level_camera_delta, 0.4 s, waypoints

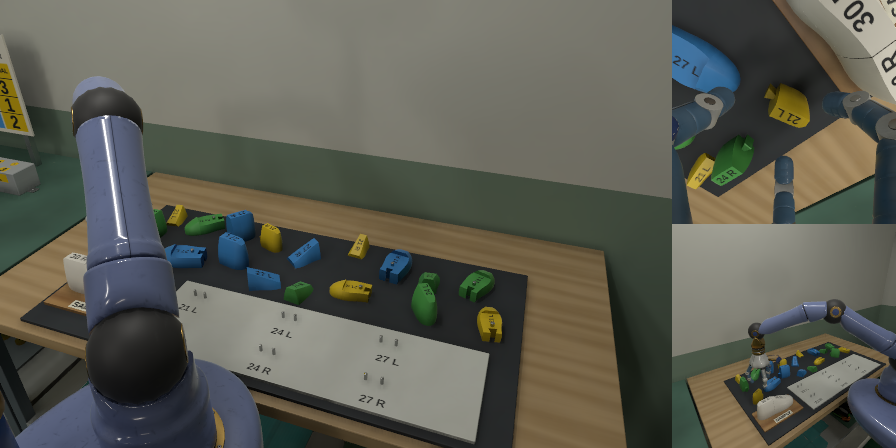R -471 607 993, 1 100 -1, -100 1 2, 75, tips 0 -52 147, 37 21 147, -37 21 147. Base. Camera 731, 0 52 85, 100 0 0

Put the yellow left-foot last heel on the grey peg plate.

R484526514502497501477t500517500i492495500m508495500 B500500500
